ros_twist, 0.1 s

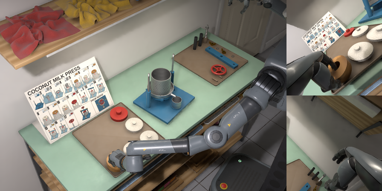R 489 -403 1161, 35 0 -94, 94 0 35, 66, tips 17 5 123, 27 88 125, 6 88 125, -13 40 66. L 520 670 822, 19 -1 -98, -95 25 -19, 17, tips 17 -20 124, 25 -62 126, 6 -44 75, -13 -40 67. Base. Camera -144 1377 2236, 42 -57 -70, -81 -59 0

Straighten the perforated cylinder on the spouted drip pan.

right_twist: {linear: {x: 0.000, y: 0.000, z: 0.000}, angular: {x: 0.00, y: 0.00, z: 0.00}}
right_gripper: {position: 0.067}
right_thumb: {thumb_x: 0.000, thumb_y: 0.000, thumb_z: 0.000}
right_index: {index_x: 0.000, index_y: 0.000, index_z: 0.000}
right_middle: {middle_x: 0.000, middle_y: 0.000, middle_z: 0.000}
right_ring: {ring_x: 0.000, ring_y: 0.000, ring_z: 0.000}
left_twist: {linear: {x: 0.000, y: 0.000, z: 0.000}, angular: {x: 0.00, y: 0.00, z: 0.00}}
left_gripper: {position: 0.001}
left_thumb: {thumb_x: 0.000, thumb_y: -0.033, thumb_z: -0.005}
left_index: {index_x: -0.005, index_y: 0.027, index_z: -0.011}
left_middle: {middle_x: 0.000, middle_y: 0.000, middle_z: -0.010}
left_ring: {ring_x: 0.000, ring_y: 0.000, ring_z: -0.010}
cmd_vel: {linear: {x: 0.000, y: 0.000}, angular: {z: 0.00}}
